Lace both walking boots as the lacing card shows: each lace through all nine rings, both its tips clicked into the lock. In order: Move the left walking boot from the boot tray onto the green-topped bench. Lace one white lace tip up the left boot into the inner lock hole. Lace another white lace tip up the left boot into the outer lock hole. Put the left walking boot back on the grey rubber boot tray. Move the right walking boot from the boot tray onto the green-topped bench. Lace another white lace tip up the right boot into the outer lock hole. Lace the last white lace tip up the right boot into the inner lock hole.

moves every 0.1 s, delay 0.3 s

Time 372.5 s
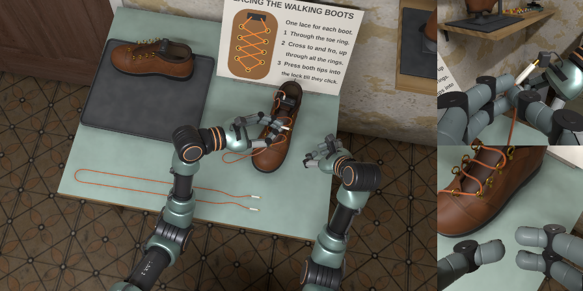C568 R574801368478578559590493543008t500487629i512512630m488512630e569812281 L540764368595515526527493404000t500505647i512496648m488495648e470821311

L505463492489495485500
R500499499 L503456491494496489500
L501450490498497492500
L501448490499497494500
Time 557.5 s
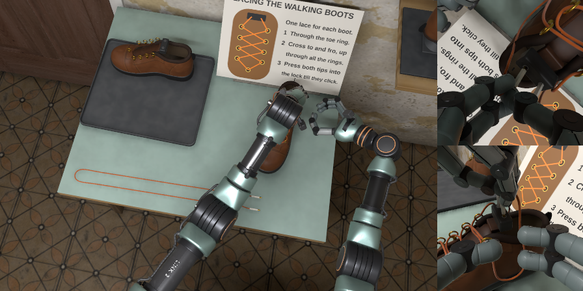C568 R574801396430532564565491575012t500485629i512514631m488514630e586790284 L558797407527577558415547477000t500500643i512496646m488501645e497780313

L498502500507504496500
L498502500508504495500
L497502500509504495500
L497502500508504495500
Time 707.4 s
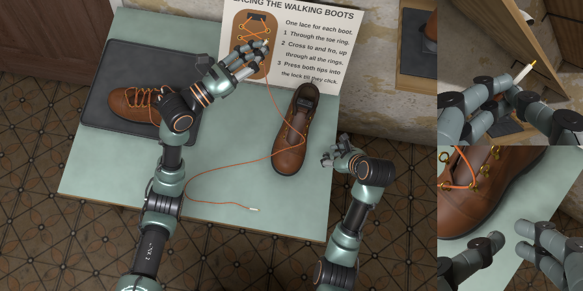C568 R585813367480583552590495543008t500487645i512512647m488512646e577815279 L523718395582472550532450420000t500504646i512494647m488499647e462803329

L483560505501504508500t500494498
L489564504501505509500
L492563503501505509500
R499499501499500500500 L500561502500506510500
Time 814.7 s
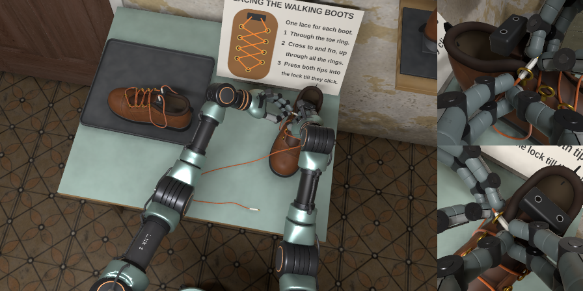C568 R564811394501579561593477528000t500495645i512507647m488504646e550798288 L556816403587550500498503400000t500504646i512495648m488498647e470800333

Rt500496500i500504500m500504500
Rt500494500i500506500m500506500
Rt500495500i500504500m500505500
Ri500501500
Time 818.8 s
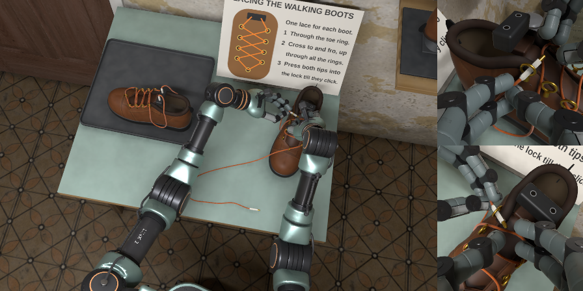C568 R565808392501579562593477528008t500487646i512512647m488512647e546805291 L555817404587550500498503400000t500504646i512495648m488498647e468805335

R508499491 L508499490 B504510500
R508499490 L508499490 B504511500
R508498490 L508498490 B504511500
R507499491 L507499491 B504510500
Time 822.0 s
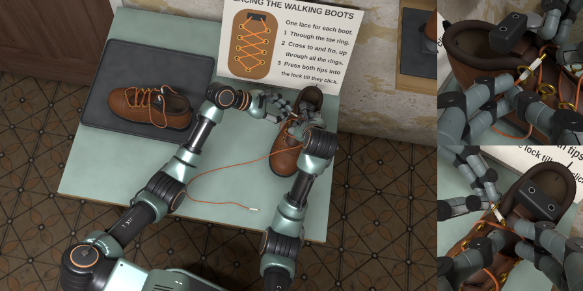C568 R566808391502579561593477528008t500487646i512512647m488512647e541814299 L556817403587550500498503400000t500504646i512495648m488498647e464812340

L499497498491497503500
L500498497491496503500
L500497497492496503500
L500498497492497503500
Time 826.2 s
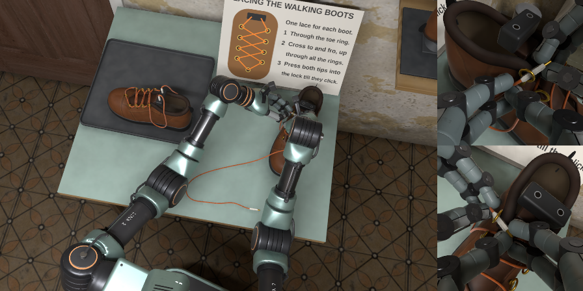C568 R564811394513584553595474518000t500493645i512507647m488504645e535810303 L556817403582557494508479403000t500504646i512495648m488498647e465806343

Rt500504499
R499499500m500498499
Rt500504498
Rt500504498i500494498
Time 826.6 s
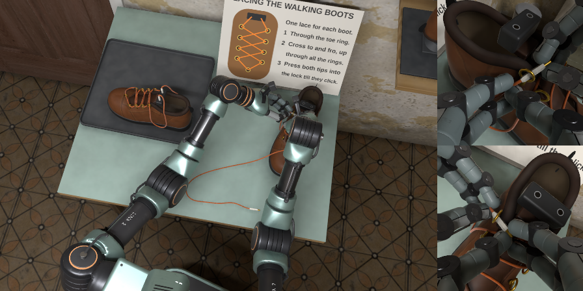C568 R564811394513584553595474518000t500493645i512506647m488504646e535810303 L556817403582557494508479403000t500504646i512495648m488498647e465806343

Rm500498499
Rt500504498
Ri500494497
Rt500505498m500497499 Lt500492496i500508496m500505497
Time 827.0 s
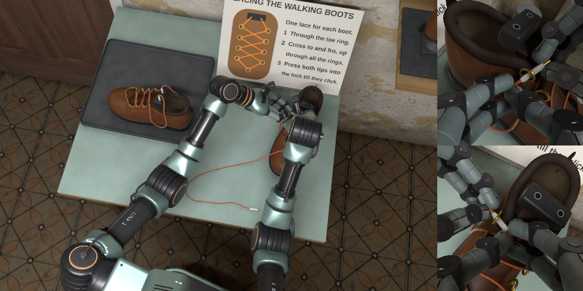C568 R564811394513584553595474518000t500494645i512507647m488504645e535809303 L556817403582557494508479403000t500504646i512495648m488498647e465806343

Lt500498498i500503498m500500499
Lt500505499i500497499m500494500
Lt500507499i500495499m500493500
Ri500493497 Lt500508500
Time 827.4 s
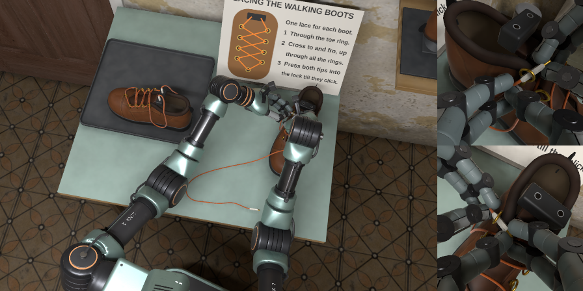C568 R564811394513584553595474518000t500494645i512506647m488503645e535809303 L556817403582557494508479403000t500504646i512495648m488497646e465806343

Lt500506500i500495499
Lt500504500i500498500
Rt500506498 Lt500501500
Rm500497499 L498498498t500499500i500501500
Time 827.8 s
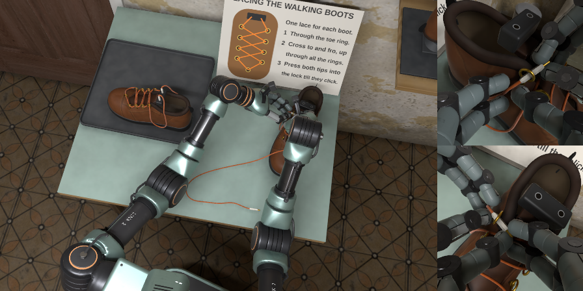C568 R564811394513584553595474518000t500494645i512506647m488503645e535809303 L556817403582557494508479403004t500511645i512490646m488491646e465806343

L496497499i500501500
L493496500
L489494501
R500497498 L486493501t500509500i500491500m500490500
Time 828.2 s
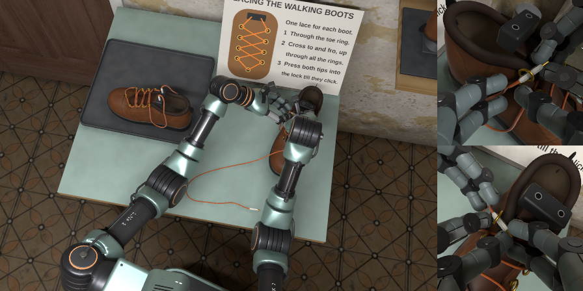C568 R564811394513584553595474518000t500494645i512506647m488503645e535809303 L555816403582557494508479403005t500512645i512490646m488490646e465806343

R501496497 L486493501t500516500i500484500m500484500
R502496497 L489495501m500485500
L494497500t500508500
L497498500
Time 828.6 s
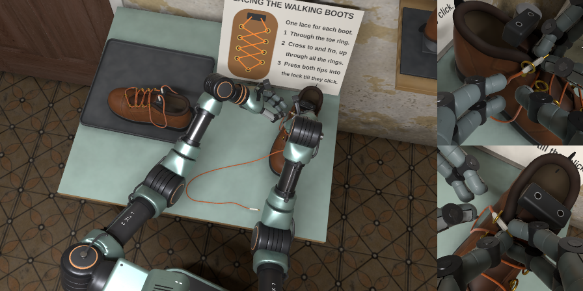C568 R564810394513584553595474518000t500494645i512506647m488503645e535809303 L551814404582557495508479403013t500516645i512486646m488486646e463807343

hold
hold
hold
R502497497
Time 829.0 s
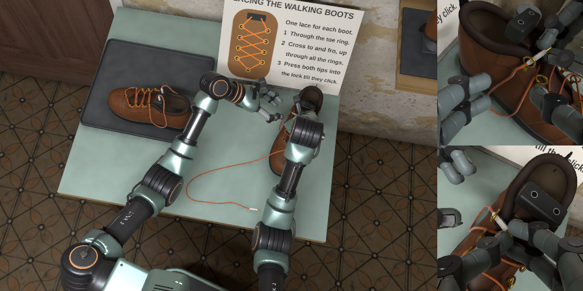C568 R564810394513584553595474518000t500494645i512506647m488503645e536809303 L549813404582557494508479403036t500527645i512474646m488474646e462808344

R504495496
R505493494
R505493494
R504494495
R502496497
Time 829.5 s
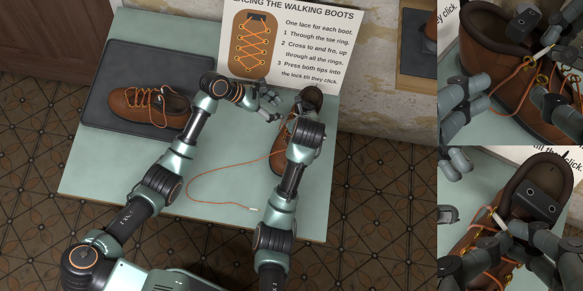C568 R565809393513584553595474518000t500494645i512506647m488503645e537809303 L549814404582557494508479403036t500527645i512474646m488474646e462808344

hold
hold
R500499499
hold
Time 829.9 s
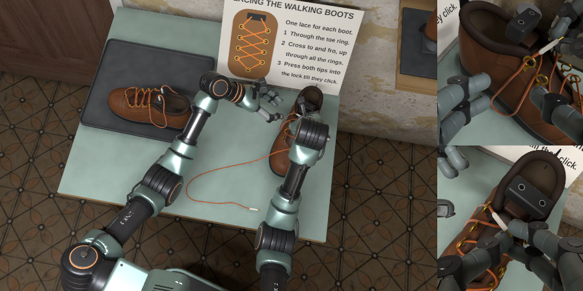C568 R567807391513584553595474518000t500494645i512506647m488503645e538809303 L549813404582557494508479403036t500527645i512474646m488474646e462808344

hold
R501497498 L500497498503501500500
R502495496 L501494497506503499500
R504492495501499502500 L502490495511505499500
R505490495501499505500 L503486495515506498500
R507490495503497511500 L504484494517508498500
R507492497505494518500t500506497 L504483494518508498500
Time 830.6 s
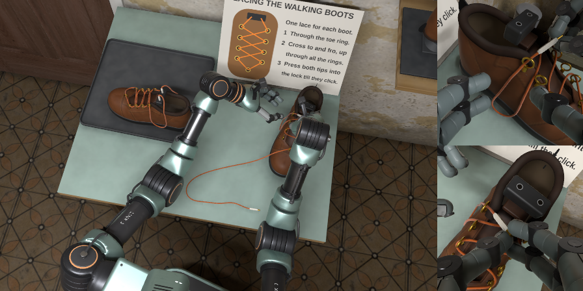C568 R567806391513584553595474518000t500494645i512506647m488503645e539809302 L549812404582557495505484401036t500527645i512474646m488474646e462809343

R507495499506492524500i500496499m500496499 L504483494519509498500
R506497501507492528500 L505484494519509498500
R504499501507491529500m500496498 L504484494518508498500
R503501501507491529500 L504485494518508498500
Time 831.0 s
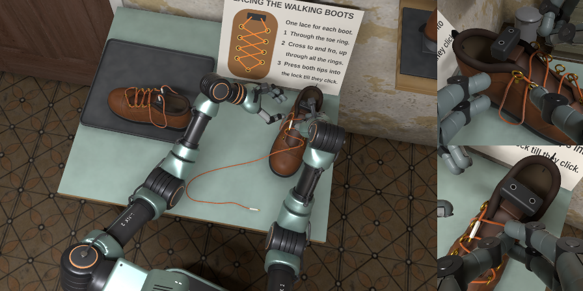C568 R569803390494581558597491523000t500495645i512503645m488503646e551808300 L550806402584554500494509401036t500527645i512474646m488474646e464810341

R503501501506493525500i500496498m500496498 L505488495515507498500
R502501501505494519500t500503498i500498499m500498499 L507492496512505499500
R500500500504496511500t500502500i500499500m500499500 L510497496507503499500
R499499499502499505500 L513502496
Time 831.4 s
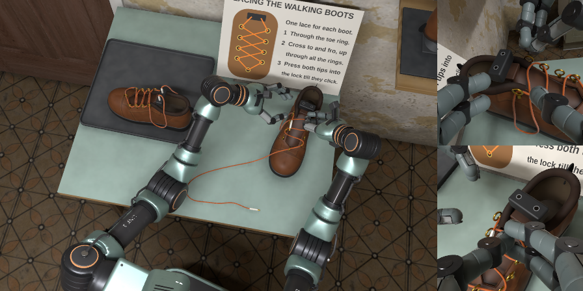C568 R570803391461567563592522534000t500495645i512503646m488503646e562807295 L552800400586551503485532407036t500527645i512474646m488474646e465811340

R499499499501500502500t500502499 L514504496
Rt500502499 L513504497
L509504498501500500500
L506502498
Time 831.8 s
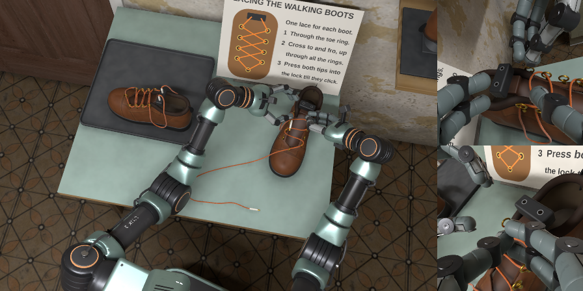C568 R571803391446554565584536540000t500495645i512504646m488504646e566808292 L558800399587549504481542412036t500527645i512474646m488474646e468810338

hold
L500499499
hold
hold
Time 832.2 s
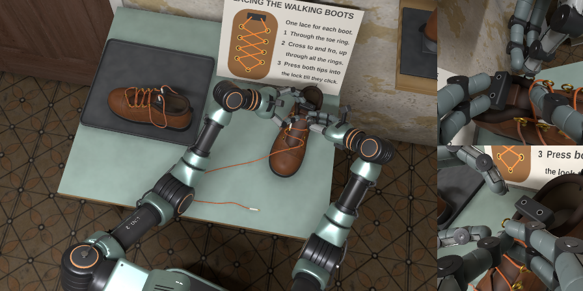C568 R571803391446554565584536540000t500495645i512504646m488504646e566808292 L561801398587549505480543412036t500527645i512474646m488474646e469809337

hold
hold
L498499500
hold
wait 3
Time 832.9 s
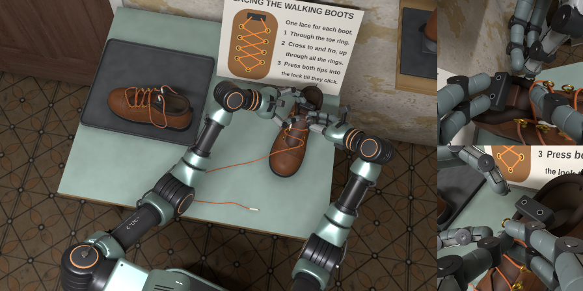C568 R571803391446554565584536540000t500495645i512504646m488504646e566808292 L561801398587549505481543412036t500527645i512474646m488474646e469809337

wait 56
R500498495498499498500t500501499i500499499m500499499 L494498498497499501500t500492500i500508500m500508500
R502496491496497495500t500497500i500504500m500503500 L488497498494497502500t500489500i500512500m500512500
R502496487493495490500t500493500i500508500m500508500 L482497498488494505500t500489500i500511500m500511500
R501498484490493487500t500492501i500509501m500509501 L479498498482491509500t500497499i500502499m500503499
R499500486491493488500t500494500 L478500498477489511500t500498500i500502500m500503500
R498501491493495490500i500504500 L478502499475488512500t500498500i500502500m500502500
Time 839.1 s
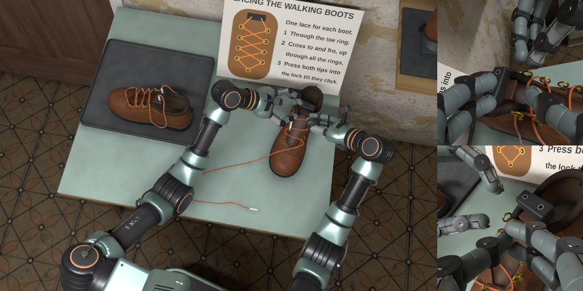C568 R572803388448561559585533541000t500492645i512507646m488506646e567805293 L557801398585552504483534408017t500518645i512483647m488483647e468809338

R498501495 L479504499475488512500t500495499i500505499m500504499
R499499498498499498500t500499500m500501500 L480502499477489511500t500500501i500501500m500501500
L484502499482491509500t500497499i500502499m500503499
L490501499488494506500t500502501i500498501m500499501
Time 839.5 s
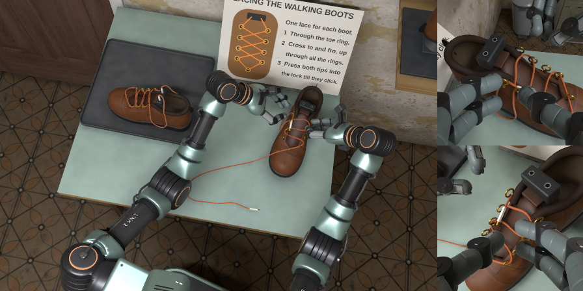C568 R571803384453574548586526544010t500486645i512513646m488513647e565801296 L548802398574567497496500400011t500514645i512486646m488486646e467804342

L495500498493497503500t500500501i500500501m500500501
Lt500501501m500499501
L499499499
hold
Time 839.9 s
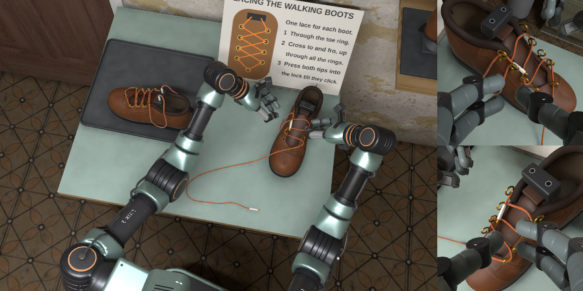C568 R572803384453574548586526544011t500486645i512514646m488513647e565800296 L544804398568573491506482402010t500514645i512486646m488487646e466800345

L499499500t500501500i500499500
L497501503
L494504507
L493511511502501500500
L494517513503502501500
L499522512505503502500
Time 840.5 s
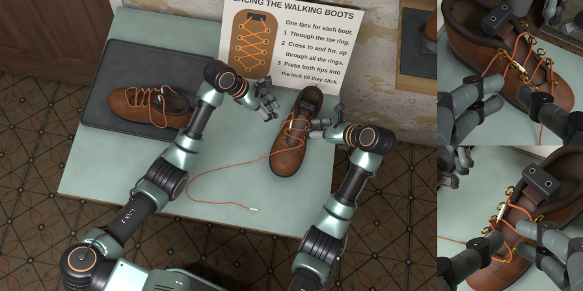C568 R572803384453574548586526544011t500486645i512514646m488513647e565800296 L543804399567573490507481402012t500515646i512486647m488486647e465799346

L504524509507504503500
L509526506508505503500
L510526505509505503500
L509523504508505503500
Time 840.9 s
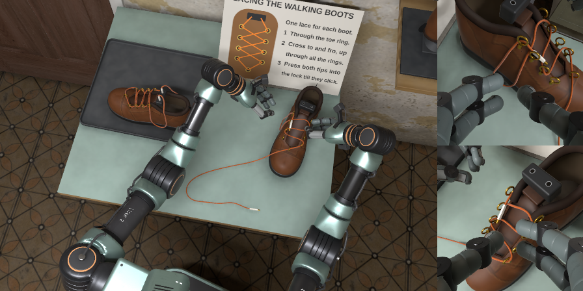C568 R571803384453574548586526544011t500486645i512514646m488513647e565800296 L542812404566575492503486401012t500515646i512486647m488486647e464798347

L507519503507504503500
L504511502505502502500
L501505500
L500501499501501500500
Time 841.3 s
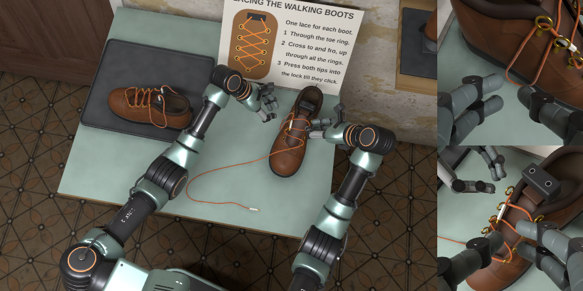C568 R572803384453574548586526544011t500486645i512514646m488513647e565800296 L547823407562578495496497400012t500515646i512486647m488486647e466797346

hold
hold
hold
L501503498502500501500
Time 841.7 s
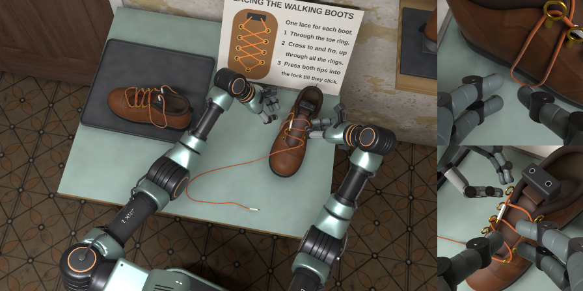C568 R572803384453574548586526544011t500486645i512514646m488513647e565800296 L548825407561579497494501400012t500515646i512486647m488486647e467797346

L504507497504500501500
L508511496506500502500
L510514496507499504500
L510515497507499504500
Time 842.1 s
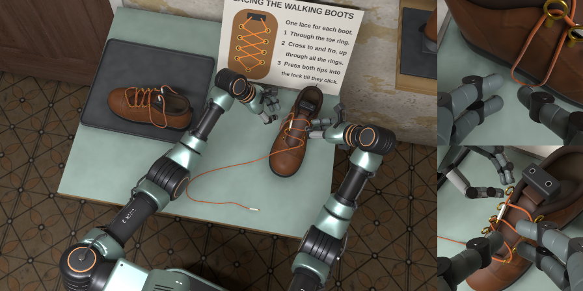C568 R571803384453574548586526544011t500486645i512514646m488513647e565800296 L549827407561579499494503400012t500515646i512486647m488486647e467798344

L509513497506500503500
L506510499504500501500
L504507499
L502504499
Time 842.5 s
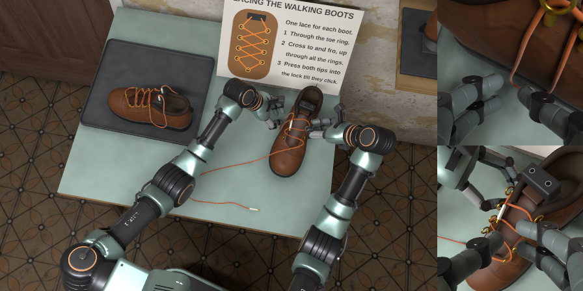C568 R572803384453574548586526544011t500486645i512514646m488513647e565800296 L553833406557582507494512401012t500515646i512486647m488486647e470800341

L501501499
hold
Lt500501500
hold
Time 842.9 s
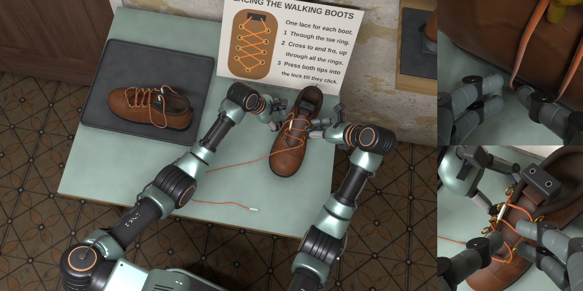C568 R571803384453574548586526544011t500486645i512514646m488513647e565800296 L554836407557582508494514401011t500514645i512486647m488486647e471800340

hold
L500500498
L501501498
L502502498t500502501
L502503498
hold
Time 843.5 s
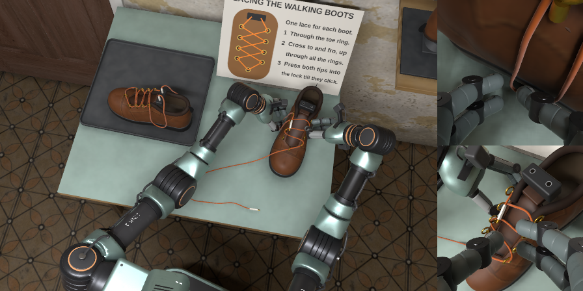C568 R571803384453574548586526544011t500486645i512514646m488513647e565800296 L554836407557582508494514401011t500514645i512486647m488486647e471800341

hold
L501500497t500504502
hold
Lt500505502
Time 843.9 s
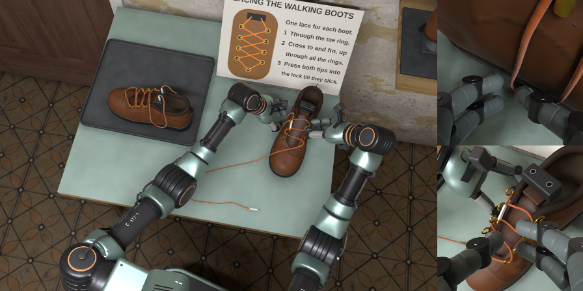C568 R571803384453574548586526544011t500486645i512514646m488513647e565800296 L555837407557582508494514401010t500513645i512486647m488486647e471800341

hold
Lt500506502
L502500497
Lt500499502i500505500m500505500
L502499497t500496501
